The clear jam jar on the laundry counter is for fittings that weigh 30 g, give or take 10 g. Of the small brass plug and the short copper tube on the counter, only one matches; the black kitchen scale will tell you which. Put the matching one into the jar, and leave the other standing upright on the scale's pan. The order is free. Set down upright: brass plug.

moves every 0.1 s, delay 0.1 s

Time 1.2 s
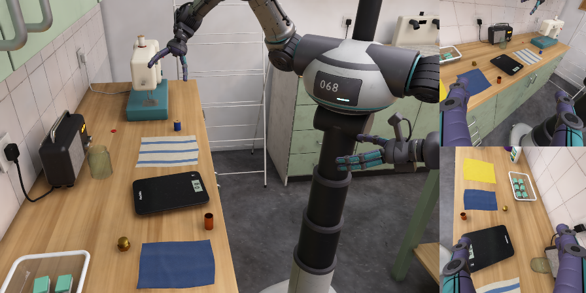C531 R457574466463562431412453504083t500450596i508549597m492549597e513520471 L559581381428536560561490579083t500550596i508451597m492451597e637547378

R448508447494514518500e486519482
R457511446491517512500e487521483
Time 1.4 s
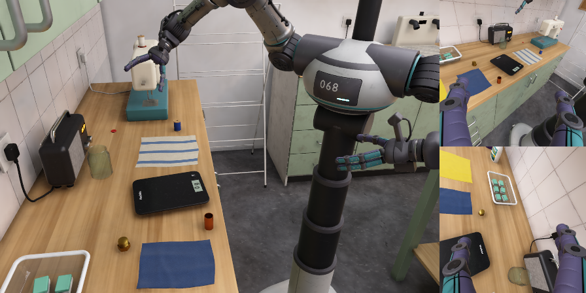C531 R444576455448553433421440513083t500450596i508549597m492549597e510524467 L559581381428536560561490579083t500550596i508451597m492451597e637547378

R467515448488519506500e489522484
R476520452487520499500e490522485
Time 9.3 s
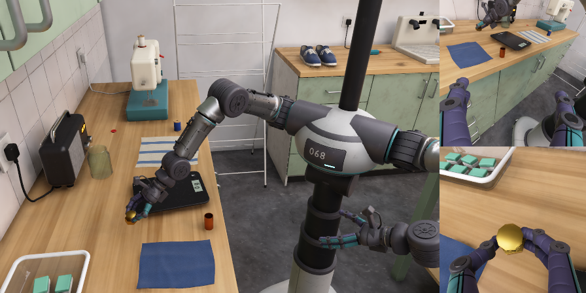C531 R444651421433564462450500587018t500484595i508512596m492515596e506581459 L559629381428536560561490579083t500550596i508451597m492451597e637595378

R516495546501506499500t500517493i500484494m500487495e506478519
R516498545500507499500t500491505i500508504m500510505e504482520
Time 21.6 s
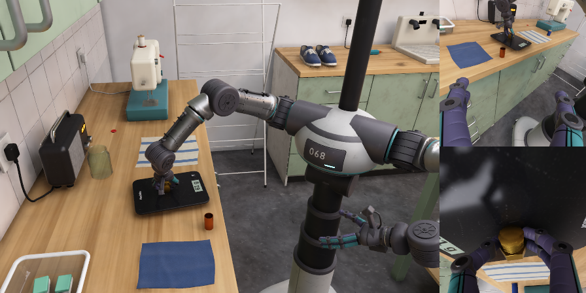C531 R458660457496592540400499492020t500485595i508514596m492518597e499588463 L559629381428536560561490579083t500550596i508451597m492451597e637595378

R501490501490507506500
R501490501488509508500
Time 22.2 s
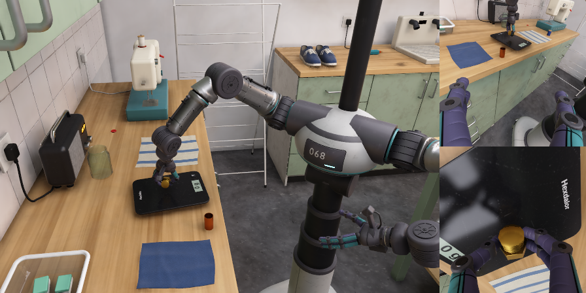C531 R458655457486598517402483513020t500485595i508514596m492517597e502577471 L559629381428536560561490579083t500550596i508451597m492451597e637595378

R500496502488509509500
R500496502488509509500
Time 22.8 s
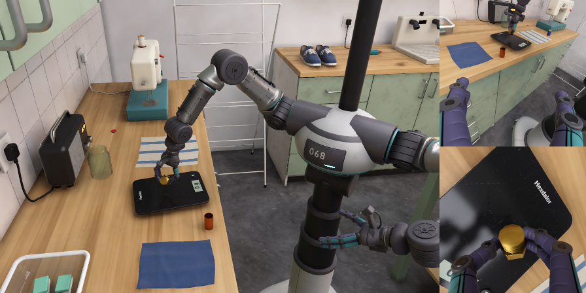C531 R458653457468595493412473540019t500485595i508514596m492517597e506571476 L559629381428536560561490579083t500550596i508451597m492451597e637595378

R500499501487509508500
R500499501487509508500
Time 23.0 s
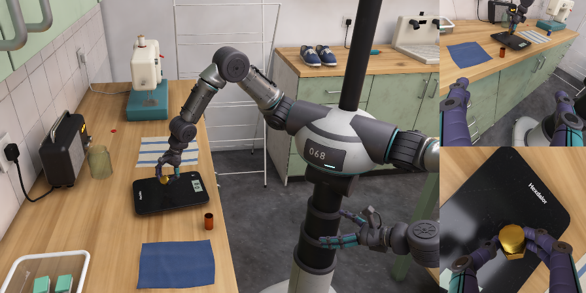C531 R458653457462591487417472548019t500485595i508514596m492517597e507570477 L559629381428536560561490579083t500550596i508451597m492451597e637595378

R500500501488509508500
R500500500488509508500
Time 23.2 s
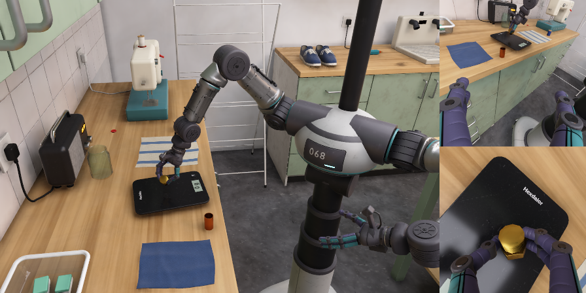C531 R458653457455587481422473557019t500485595i508514596m492517597e507570478 L559629381428536560561490579083t500550596i508451597m492451597e637595378

R500500501487509508500e499501499
R500500501487509509500
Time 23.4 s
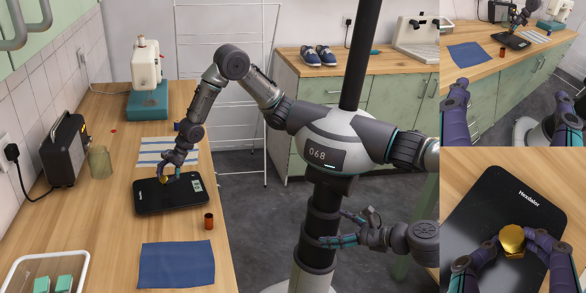C531 R458653457448582476428474565019t500485595i508514596m492517597e507570478 L559629381428536560561490579083t500550596i508451597m492451597e637595378

R501501500487509509500
R500502501488509508500
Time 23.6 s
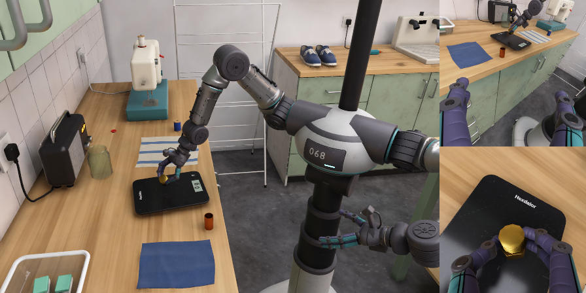C531 R458653457441576472435476572019t500485595i508514596m492517597e506571477 L559629381428536560561490579083t500550596i508451597m492451597e637595378

R500502501488509508500
R500502501487509508500
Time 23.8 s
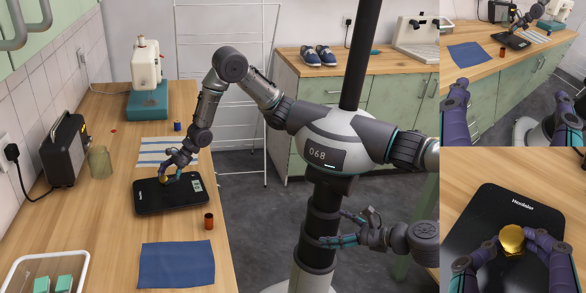C531 R457653458435569469441479578019t500485595i508514596m492517597e504572477 L559629381428536560561490579083t500550596i508451597m492451597e637595378

R500503500487509508500
R500504500488509508500
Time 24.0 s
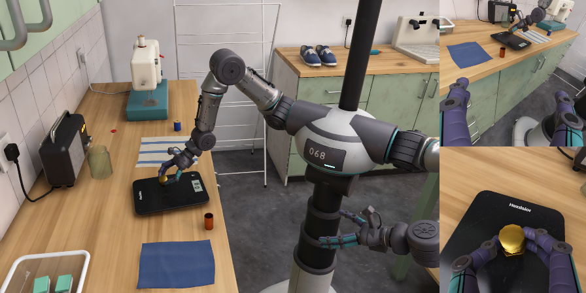C531 R457654458428562467448484584019t500485595i508514596m492517597e502574477 L559629381428536560561490579083t500550596i508451597m492451597e637595378

R500505500488509508500
R501506501488509508500
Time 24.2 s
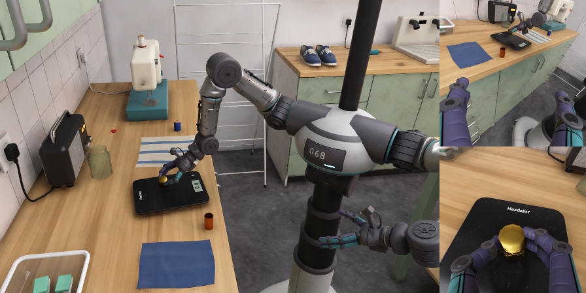C531 R457655458423554467455489589019t500485595i508514596m492517597e499578478 L559629381428536560561490579083t500550596i508451597m492451597e637595378

R500507501490508507500
R500508500492506506500
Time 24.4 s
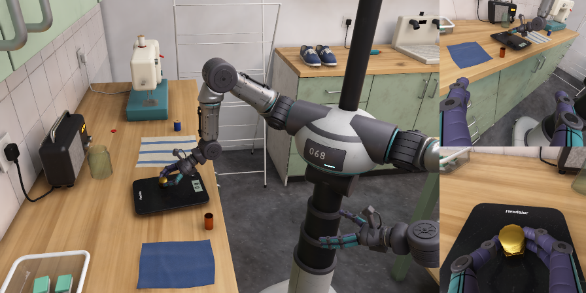C531 R457656458417547468462495592019t500485595i508514596m492517597e497582478 L559629381428536560561490579083t500550596i508451597m492451597e637595378

R500509500494504504500
R500509500497502502500
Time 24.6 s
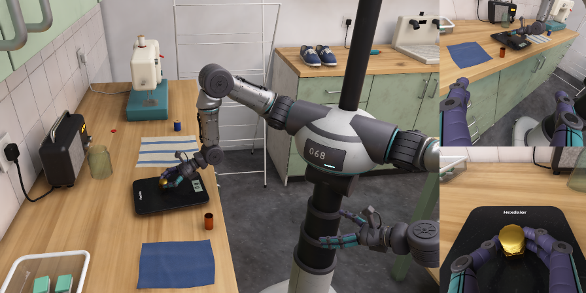C531 R457658458414542469466499594019t500485595i508514596m492517597e494586478 L559629381428536560561490579083t500550596i508451597m492451597e637595378

R500506500
hold
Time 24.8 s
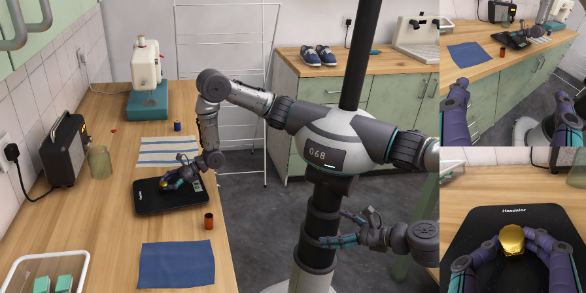C531 R457660458414540470467500594019t500485595i508514596m492517597e494588477 L559629381428536560561490579083t500550596i508451597m492451597e637595378

hold
R501499500500499500500t500513495i500489496m500487496
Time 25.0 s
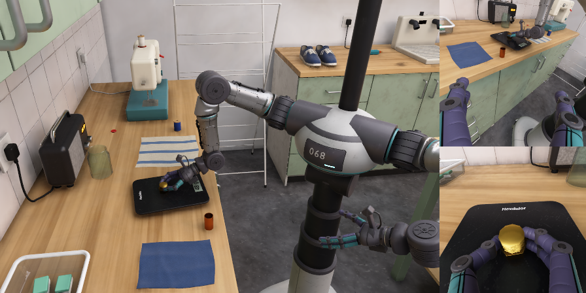C531 R457660458414540470467500594019t500485595i508514596m492517597e494588477 L559629381428536560561490579083t500550596i508451597m492451597e637595378

Rt500505499i500496499m500495499
Rt500499500i500501500m500501500
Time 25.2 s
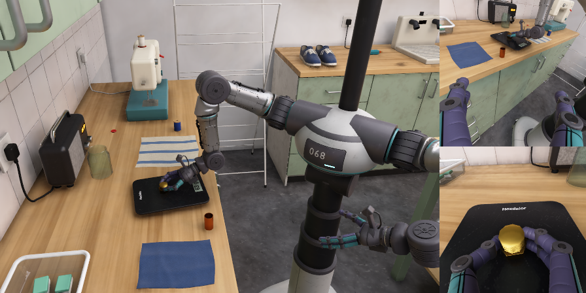C531 R457660458414540469466500594020t500485595i508514596m492517597e494587478 L559629381428536560561490579083t500550596i508451597m492451597e637595378

R500497500
R503487499500500499500i500501500m500501500
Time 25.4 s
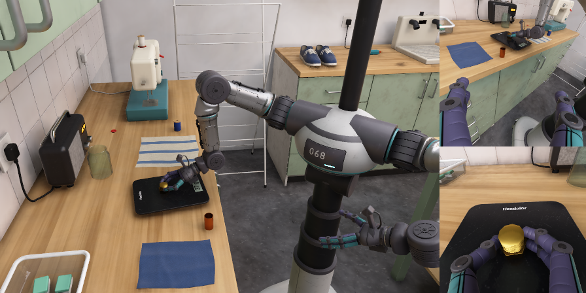C531 R457660458414540469466500594022t500483596i508515596m492519597e494587478 L559629381428536560561490579083t500550596i508451597m492451597e637595378

R507476495501500498500t500500499i500501500m500501500
R513473483501501497500t500497500i500503500m500503500
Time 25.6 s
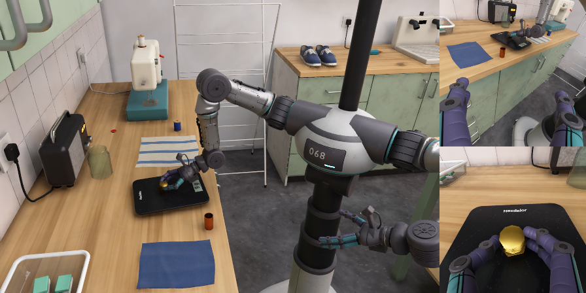C531 R458656457414541469466500594022t500483595i508516596m492519597e497582478 L559629381428536560561490579083t500550596i508451597m492451597e637595378

R518476471501502496500t500492501i500508501m500506500
R521485464501502496500t500489501i500511501m500509500
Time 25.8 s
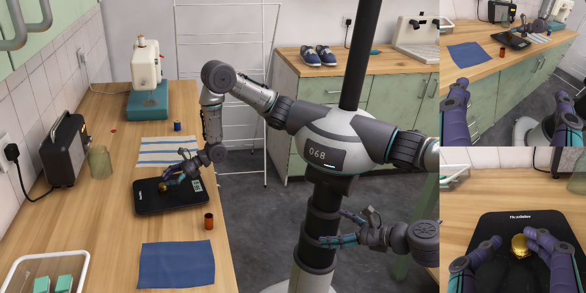C531 R461650452415543470467500594025t500482595i508517596m492520597e502576475 L559629381428536560561490579083t500550596i508451597m492451597e637595378

R524494461501501496500t500489500i500510500m500509500
R530498464501501496500t500493500i500507500m500506500
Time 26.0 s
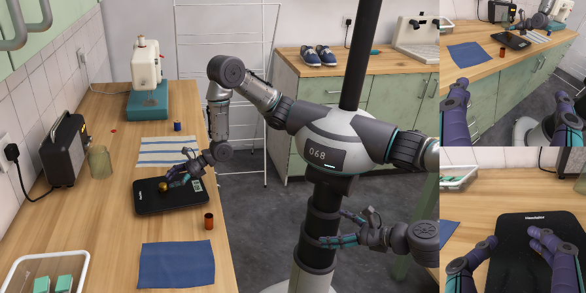C531 R466648444416546472468500595038t500475596i508524597m492525597e506574469 L559629381428536560561490579083t500550596i508451597m492451597e637595378

R537499470501502496500
R542499476501502497500
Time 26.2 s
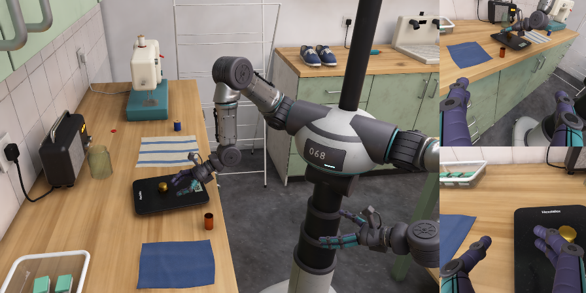C531 R474647436417549473469501595046t500471596i508528597m492529597e511573462 L559629381428536560561490579083t500550596i508451597m492451597e637595378

R543500481501501497500e528496476
R541502485501501496500
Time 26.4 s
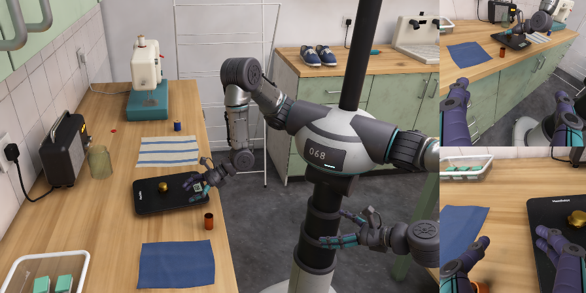C531 R483647431418551474470500596047t500470596i508529597m492529597e517572457 L559629381428536560561490579083t500550596i508451597m492451597e637595378

R538504487501502497500
R525510489501501498500
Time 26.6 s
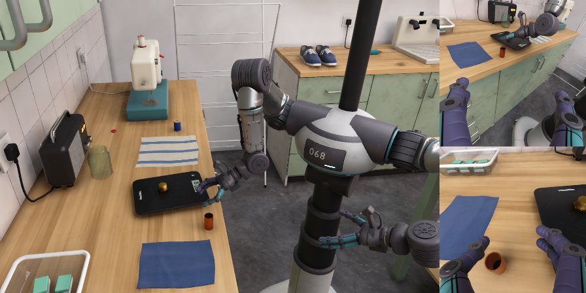C531 R493648428419554476471500596048t500470596i508529597m492529597e523572453 L559629381428536560561490579083t500550596i508451597m492451597e637595378

R511515491501501498500
R503511495
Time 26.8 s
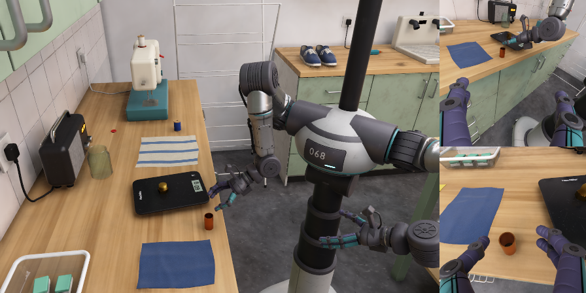C531 R497651426420555477472500596048t500470596i508529597m492529597e523575449 L559629381428536560561490579083t500550596i508451597m492451597e637595378

R501503499500500499500
hold
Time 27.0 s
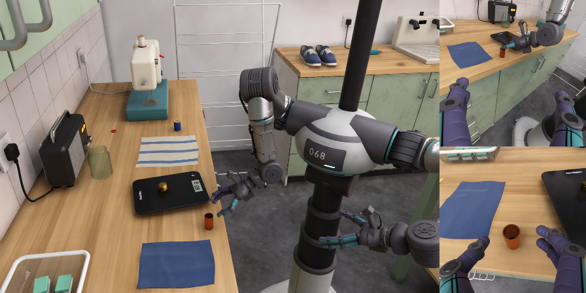C531 R498653425420556478473500596048t500470596i508529597m492529597e523576449 L559629381428536560561490579083t500550596i508451597m492451597e637595378

hold
R494510498t500502500i500498500m500498500
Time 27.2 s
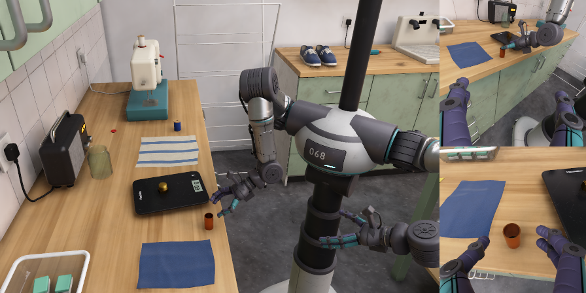C531 R498653425420556477473500596048t500470596i508529597m492529597e523575449 L559629381428536560561490579083t500550596i508451597m492451597e637595378

R488519496t500501500i500499500m500499500
R488519496t500507500i500495500m500495500
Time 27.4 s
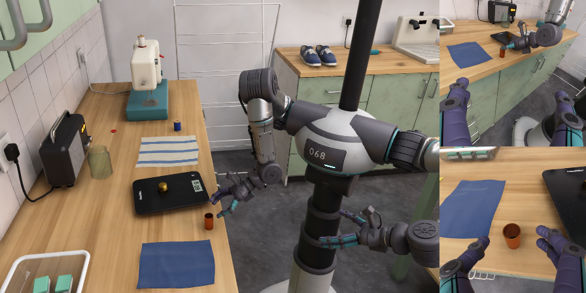C531 R496656425420556477473500596046t500471596i508528597m492529597e521579447 L559629381428536560561490579083t500550596i508451597m492451597e637595378

R491515496t500501500i500499500m500499500
R495509498t500503500i500497500m500497500
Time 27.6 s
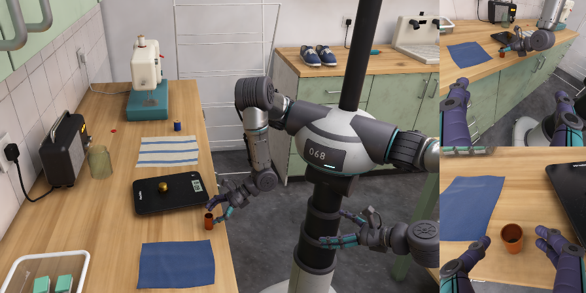C531 R493660424420556477473500596042t500474596i508527597m492527597e520583445 L559629381428536560561490579083t500550596i508451597m492451597e637595378

Rt500499500i500499500m500499500
hold
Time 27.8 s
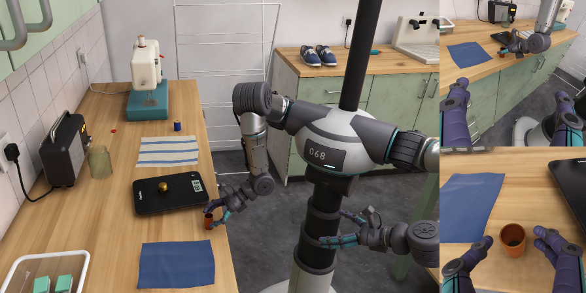C531 R493661423420556477473500596041t500474596i508526597m492526597e519583445 L559629381428536560561490579083t500550596i508451597m492451597e637595378

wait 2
Rt500502500i500498500m500498500
Rt500505500i500495500m500495500
Rt500509500i500492500m500492500
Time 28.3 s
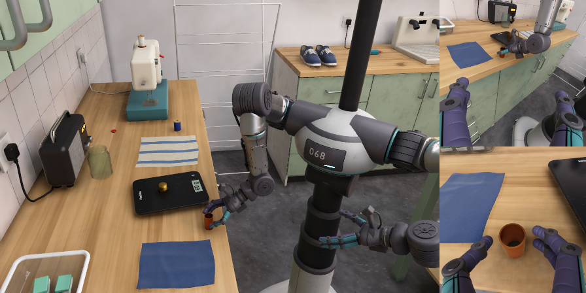C531 R493661423420556477473500596038t500475596i508524597m492524597e519583445 L559629381428536560561490579083t500550596i508451597m492451597e637595378

Rt500511500i500489500m500489500
Rt500502500i500498500m500498500
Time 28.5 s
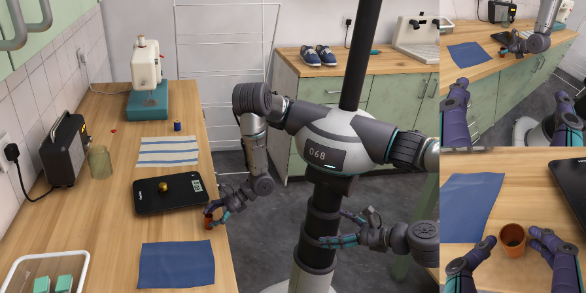C531 R493661423420556477473500596026t500481596i508518597m492519597e519583445 L559629381428536560561490579083t500550596i508451597m492451597e637595378

Rt500508497i500493498m500493498
Rt500502500i500497500m500498500
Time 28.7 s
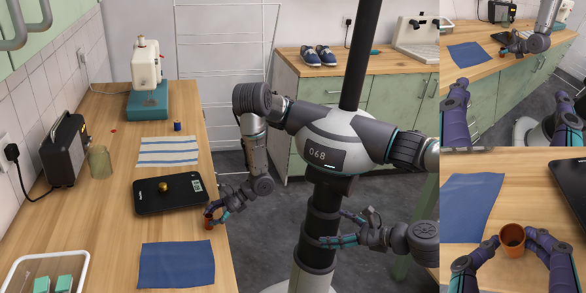C531 R493661423420556477473500596022t500483596i508517597m492517597e519583445 L559629381428536560561490579083t500550596i508451597m492451597e637595378

Rt500501500i500498500
Rt500507498i500494498m500494498
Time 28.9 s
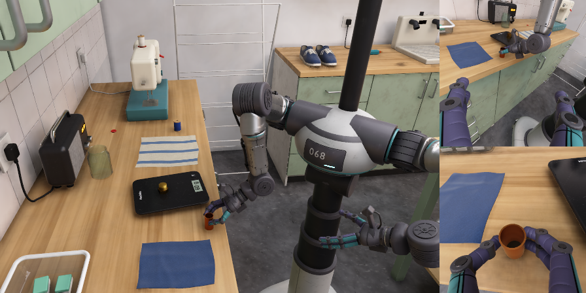C531 R493661423420556477473500596021t500483596i508516597m492516597e519583445 L559629381428536560561490579083t500550596i508451597m492451597e637595378

Rt500515494i500489496m500489496
Rt500517492i500487495m500487495
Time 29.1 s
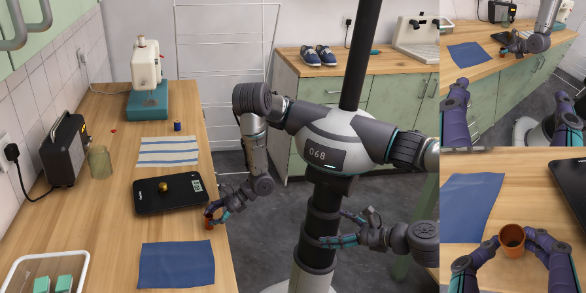C531 R493661423420556477473500596018t500485595i508514596m492515596e519583445 L559629381428536560561490579083t500550596i508451597m492451597e637595378

Rt500516493
Rt500516493i500487495m500487495
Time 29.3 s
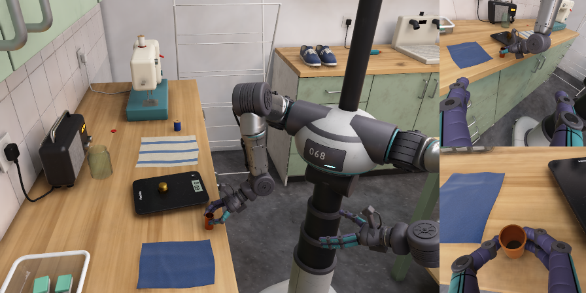C531 R493661423420556477473500596017t500486595i508514596m492515596e519583445 L559629381428536560561490579083t500550596i508451597m492451597e637595378

hold
hold
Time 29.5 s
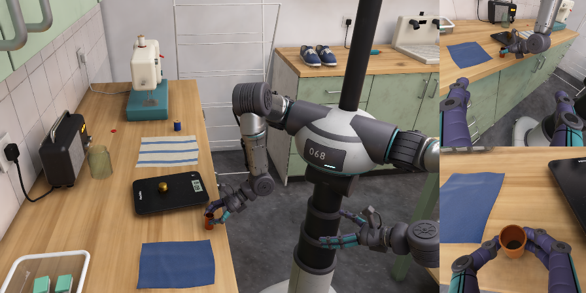C531 R493661423420556477473500596017t500486595i508514596m492515596e519583445 L559629381428536560561490579083t500550596i508451597m492451597e637595378

R497487502500501500500
R492474506500502500500
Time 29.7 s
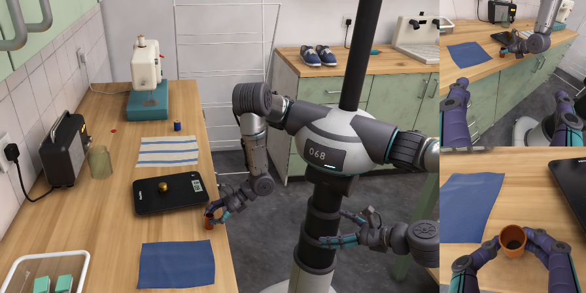C531 R492659423420556478473500596017t500486595i508513596m492515596e519581446 L559629381428536560561490579083t500550596i508451597m492451597e637595378

R483469513500503500500
R473470519500503500500
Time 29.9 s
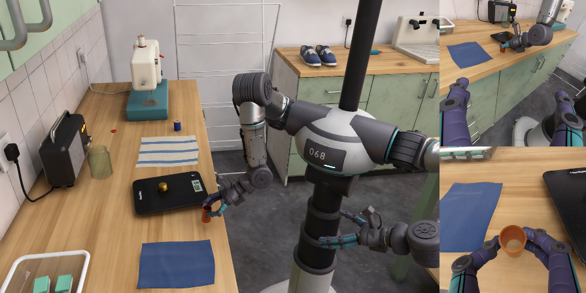C531 R488652426420556480475500597017t500486595i508513596m492515596e519575452 L559629381428536560561490579083t500550596i508451597m492451597e637595378

R466475523500503500500
R462481526500503500500
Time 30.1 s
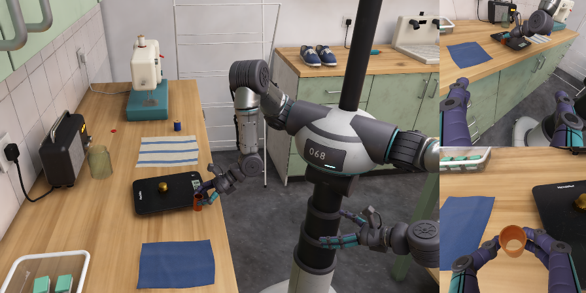C531 R481647431419556481478500597017t500486595i508513596m492515596e516571460 L559629381428536560561490579083t500550596i508451597m492451597e637595378

R461486527500503501500
R461490527500503501500
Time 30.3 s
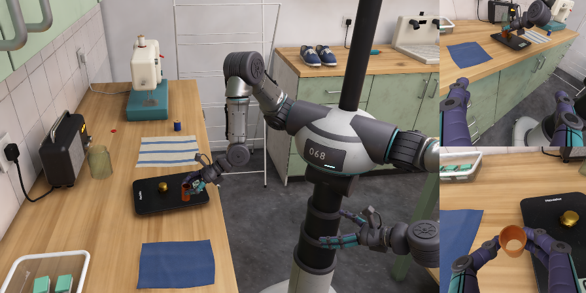C531 R472643437419556483480500598017t500486595i508513596m492515596e513569467 L559629381428536560561490579083t500550596i508451597m492451597e637595378

R460491527500503500500
R460491528500503500500
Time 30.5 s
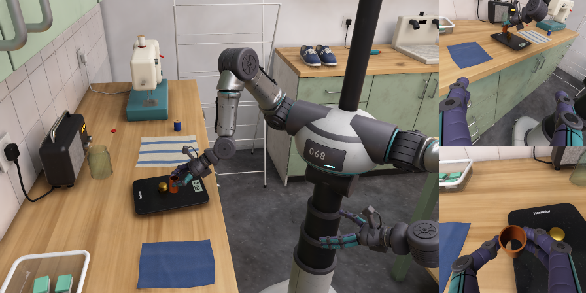C531 R463641443419556485482500598017t500486595i508513596m492515596e510569473 L559629381428536560561490579083t500550596i508451597m492451597e637595378

R460491528500503500500
R460491527500503500500
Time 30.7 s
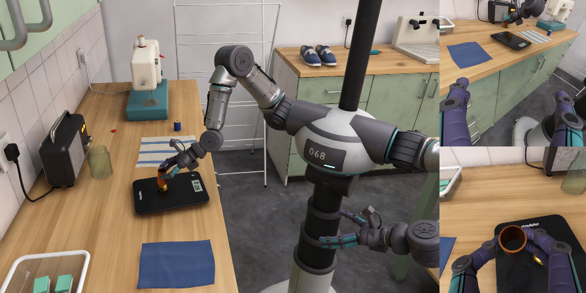C531 R454640449418556487484500599017t500486595i508513596m492515596e507569479 L559629381428536560561490579083t500550596i508451597m492451597e637595378

R460491527500503500500e493504515
R460492528500503500500e492505511
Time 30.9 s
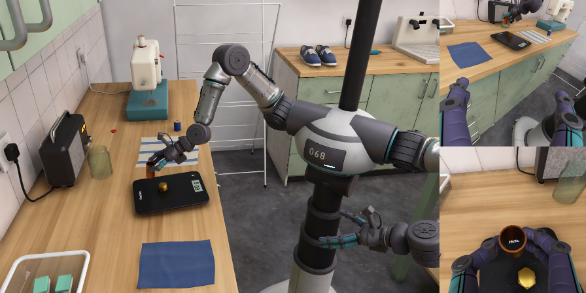C531 R445638455418556489486500599017t500486595i508513596m492515596e506570483 L559629381428536560561490579083t500550596i508451597m492451597e637595378

R460492528500503501500
R460491527500503501500
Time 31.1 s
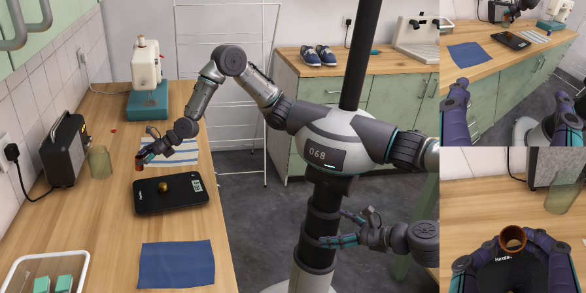C531 R436636461418556490489500599017t500486595i508513596m492515596e504571485 L559629381428536560561490579083t500550596i508451597m492451597e637595378

R460491527500503500500
R461491527500503500500
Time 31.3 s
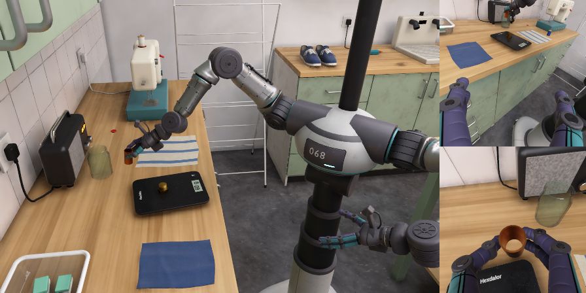C531 R427634467417556492491500600017t500486595i508513596m492515596e501574486 L559629381428536560561490579083t500550596i508451597m492451597e637595378

R461492528500503500500
R460493528500503500500
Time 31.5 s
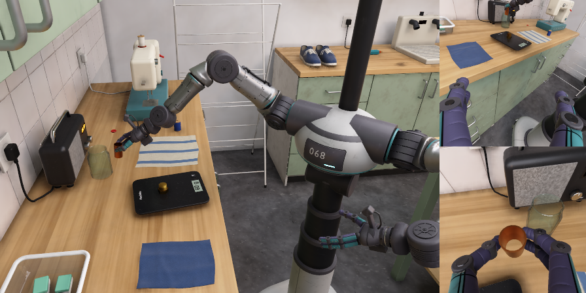C531 R418632474417556494493500600017t500486595i508513596m492515596e498577485 L559629381428536560561490579083t500550596i508451597m492451597e637595378

R462494526500503501500
R467496522500503501500
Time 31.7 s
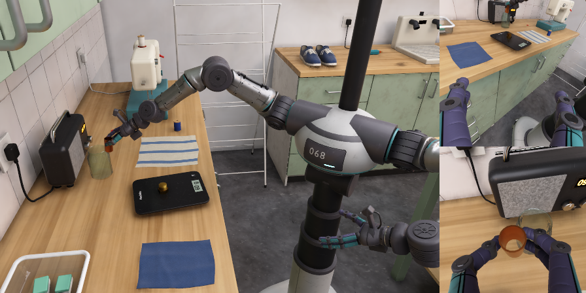C531 R409631480417556496495500600017t500486595i508513596m492515596e495583483 L559629381428536560561490579083t500550596i508451597m492451597e637595378

R474500517i500488496
R482503512500501500500
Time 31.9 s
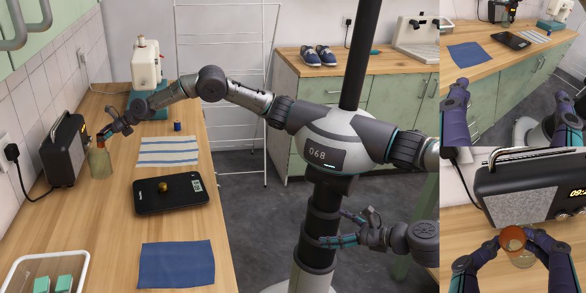C531 R403632483417556497497500600017t500486595i508513596m492515596e492590482 L559629381428536560561490579083t500550596i508451597m492451597e637595378

R491502506
R497500501
